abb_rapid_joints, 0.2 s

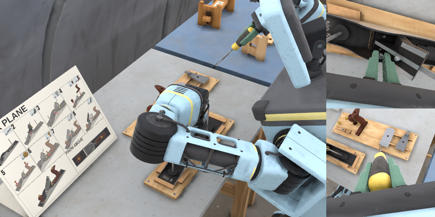R joints 79 76 -15 133 -83 86 20, 417 -298 264, 53 37 -77, 57 -82 0, 29. L joints 136 33 -112 124 -82 72 87, 392 118 66, 0 0 -100, 0 -100 0, 10. Torso joints 407. Base. Camera -51 990 1025, 42 -65 -63, -84 -54 0
T_ROB_R: MoveAbsJ [78.6,75.9,-14.9,133.3,-83.2,85.6,19.5], vmax, fine, tool0;
T_ROB_R: g_MoveTo 29.2;
T_ROB_L: MoveAbsJ [136.1,32.7,-112.1,123.5,-81.9,72.0,86.6], vmax, fine, tool0;
T_ROB_L: g_MoveTo 9.8;
Set_torso [406.7];
Set_base [0.0,0.0,0.0];

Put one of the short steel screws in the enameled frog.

T_ROB_R: MoveAbsJ [78.6,76.0,-14.8,133.4,-83.1,85.5,19.5], vmax, fine, tool0;
T_ROB_R: g_MoveTo 0.0;
T_ROB_L: MoveAbsJ [134.8,32.5,-112.9,123.6,-83.8,71.2,87.2], vmax, fine, tool0;
T_ROB_L: g_MoveTo 6.0;
Set_base [0.0,-0.2,0.0];
